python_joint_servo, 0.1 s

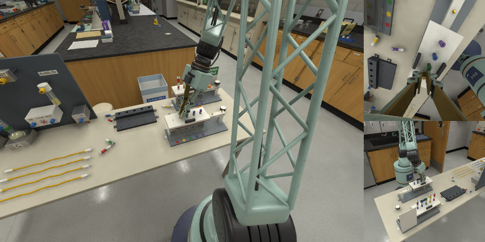R joints 26 23 125 27 47 -142, 544 -119 173, -3 39 -92, -100 -9 0, 12. Torso joints 11. Base. Camera 51 170 682, 61 -35 -71, -50 -87 0
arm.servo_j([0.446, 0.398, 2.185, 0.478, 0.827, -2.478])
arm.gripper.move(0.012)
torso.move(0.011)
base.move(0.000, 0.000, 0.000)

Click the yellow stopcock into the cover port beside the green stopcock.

arm.servo_j([0.444, 0.403, 2.194, 0.484, 0.804, -2.485])
arm.gripper.move(0.000)
